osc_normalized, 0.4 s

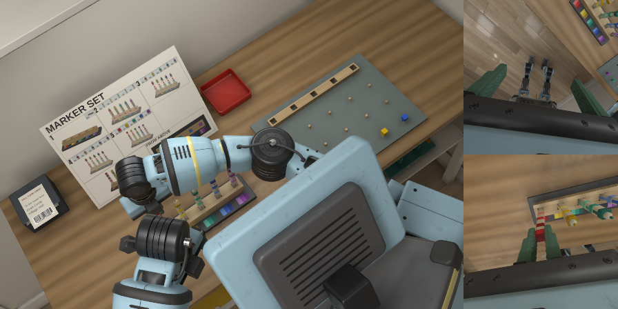R 648 -91 179, 0 0 -100, -49 -87 0, 14. L 423 54 423, 0 0 -100, 0 -100 0, 110. Base. Camera 92 228 1481, 30 -36 -88, -89 -43 -13

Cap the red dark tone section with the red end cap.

[0.001, 0.000, -0.039, 0.000, 0.000, 0.000, 0.46, 0.000, 0.000, 0.000, 0.000, 0.000, 0.000, -1.00, 0.000, 0.000, 0.000]
